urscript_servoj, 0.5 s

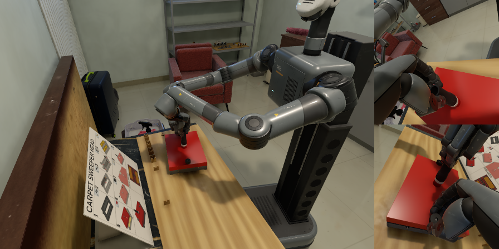R joints 37 47 -36 88 92 -76 -43, 558 -164 78, -20 4 -98, 22 97 0, 17, tips 17 27 123, 25 60 124, 6 61 123, -14 43 56. L joints 69 25 -56 72 103 -84 -72, 556 -50 151, 1 0 -100, 59 81 0, 15, tips 17 -32 123, 25 -63 125, 6 -63 124, -13 -42 57. Torso joints 632. Base. Camera 633 766 748, -10 -82 -56, -99 13 -3
servoj([0.6540, 0.8206, -0.6263, 1.5438, 1.6126, -1.3181, -0.7477]) # right
rq_move(211) # right
set_thumb([0.017, 0.027, 0.123]) # right
set_index([0.025, 0.060, 0.124]) # right
set_middle([0.006, 0.061, 0.123]) # right
set_ring([-0.014, 0.043, 0.056]) # right
servoj([1.1956, 0.4303, -0.9774, 1.2516, 1.8059, -1.4624, -1.2544]) # left
rq_move(215) # left
set_thumb([0.017, -0.032, 0.123]) # left
set_index([0.025, -0.063, 0.125]) # left
set_middle([0.006, -0.063, 0.124]) # left
set_ring([-0.013, -0.042, 0.057]) # left
set_torso([0.632])
set_base([0.000, 0.000, 0.0000])

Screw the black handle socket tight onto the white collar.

servoj([0.6560, 0.8179, -0.6288, 1.5431, 1.6109, -1.3180, -0.7455]) # right
rq_move(249) # right
set_thumb([0.018, 0.037, 0.121]) # right
set_index([0.025, 0.057, 0.123]) # right
set_middle([0.006, 0.055, 0.121]) # right
set_ring([-0.013, 0.043, 0.056]) # right
servoj([1.3449, 0.2541, -1.0522, 0.9233, 1.8895, -1.7199, -1.7263]) # left
rq_move(208) # left
set_thumb([0.017, -0.031, 0.123]) # left
set_index([0.025, -0.064, 0.125]) # left
set_middle([0.006, -0.064, 0.124]) # left
set_ring([-0.014, -0.041, 0.057]) # left
set_base([0.000, 0.000, 0.0001])
